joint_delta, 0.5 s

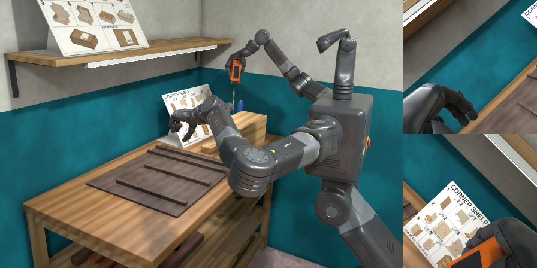R joints 96 47 -43 75 67 -96 8, 583 -357 394, 8 0 -100, 98 17 8, 34, tips -2 21 122, 22 67 125, 5 75 126, -13 67 122, -28 68 109. L joints 86 77 -68 126 59 -52 44, 497 270 272, 41 -11 -91, -88 23 -42, 38, tips 15 -20 124, 24 -73 125, 6 -73 125, -10 -40 66, -21 -39 60. Torso joints 263. Base. Camera -141 1244 689, 46 -82 -34, -86 -50 3

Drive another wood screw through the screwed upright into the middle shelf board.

R459548520579523491528485t505525494i499488496m499489497r502497499l500500500 L500500500499500500500501t500500500i500500500r500500501l501500500
